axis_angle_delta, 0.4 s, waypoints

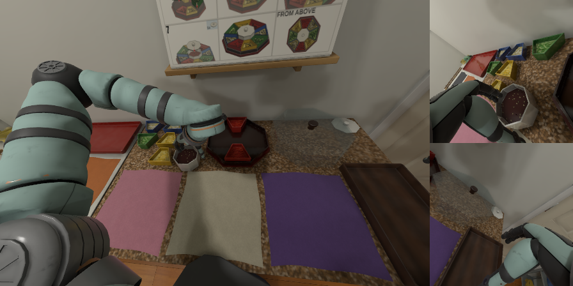R 480 -270 975, 0 0 -100, 100 0 0, 81, tips 13 -10 103, 18 89 104, 3 89 105. L 422 277 887, 0 0 -100, -3 -100 0, 76, tips 13 5 104, 18 -84 106, 3 -84 105. Base. Head 26 36. Camera 199 38 1265, 57 35 -74, 42 -90 -11

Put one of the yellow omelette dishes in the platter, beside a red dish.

right position: 0.0 0.0 0.0; rotation: -0.52 -0.85 -0.04 0.1
left position: -2.3 4.3 -0.1; rotation: 0.01 0.01 1.00 26.6; thumb: 0.0 -0.1 0.0; index: 0.0 0.0 0.0
